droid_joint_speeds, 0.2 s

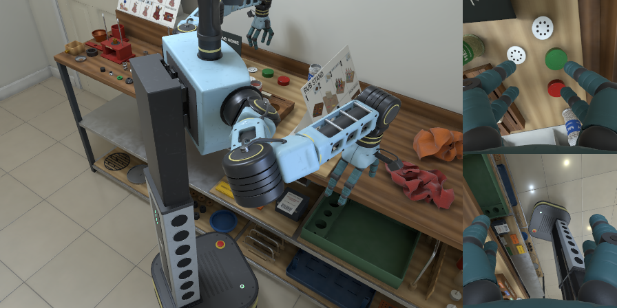R joints 63 129 -46 134 -62 94 -6, 242 -419 315, 0 0 -100, -95 -31 0, 112, tips 19 -66 131, 19 66 131, -19 66 131, -19 -66 131. L joints 90 57 -94 41 -87 88 -3, 529 561 179, 0 -1 -100, 98 22 0, 55, tips 18 36 131, 19 -35 131, -19 -36 131, -19 36 131. Torso joints 784. Base. Camera -297 -855 966, 33 66 -67, 91 -42 2

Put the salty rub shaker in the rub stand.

[-0.05, -0.06, -0.03, -0.08, -0.04, -0.01, -0.03, 0.00, 0.000, 0.000, 0.000, 0.000, 0.000, 0.000, 0.000, 0.000, 0.000, 0.000, 0.000, 0.000, 0.00, -0.07, -0.01, -0.05, -0.01, 0.01, 0.02, 0.51, 0.000, 0.000, 0.000, 0.000, 0.000, 0.000, 0.000, 0.000, 0.000, 0.000, 0.000, 0.000, 0.000, 0.055, -0.058, -0.24]
